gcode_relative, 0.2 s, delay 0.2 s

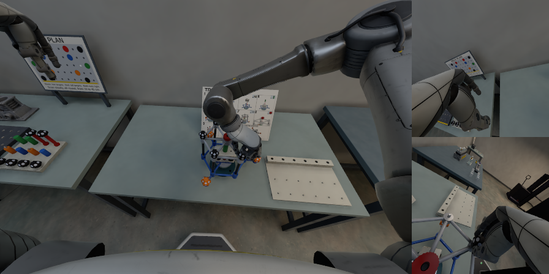R 435 -127 1035, -1 0 -100, -35 -94 0, 22, tips 15 29 134, 25 65 136, 6 70 135, -11 46 61. L 503 418 1312, 0 0 -100, -87 -49 0, 35, tips 13 -16 134, 16 -87 136, 7 -47 80, -11 -43 71. Base. Camera 132 5 1486, 64 2 -77, 3 -100 0

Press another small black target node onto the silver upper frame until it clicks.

T1 G91 G1 X-0.2 Y0.3 Z-4.7 A0.0 B0.0 C0.0 S5.0
T1 M100 (thumb) 0.2 1.0 -1.2
T1 M100 (index) 0.3 -1.8 -0.1
T1 M100 (middle) 0.0 -1.3 -0.7
T2 G91 G1 X-0.4 Y0.2 Z0.1 A0.0 B0.0 C0.0 S34.9
